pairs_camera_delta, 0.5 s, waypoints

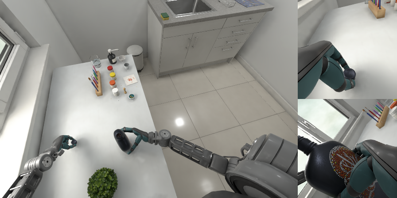R -134 232 647, -82 49 -29, -57 -71 42, 96, tips 14 -12 122, 20 113 119, 3 112 123, -13 111 119. L -470 269 754, 29 33 90, 54 72 -44, 13, tips 15 -27 124, 15 -66 125, 7 -45 63, -10 -42 56. Base. Camera 815, 0 -52 -85

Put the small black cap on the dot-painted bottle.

R: position x=+0 y=+0 z=-1 grip=-1 thumb thumb_x=+0 thumb_y=+37 thumb_z=+2 index index_x=+1 index_y=-22 index_z=+6 middle middle_x=+1 middle_y=-18 middle_z=+3 ring ring_x=+1 ring_y=-12 ring_z=+3 | L: position x=-1 y=+9 z=+12 rotation rx=+8.5 ry=+11.6 rz=-6.7 grip=-13 thumb thumb_x=+1 thumb_y=-6 thumb_z=-1 index index_x=+0 index_y=+5 index_z=-2 middle middle_x=+0 middle_y=+0 middle_z=+0 ring ring_x=+0 ring_y=-1 ring_z=-1 | base forward=+0 left=+0 turn_left=+0.0
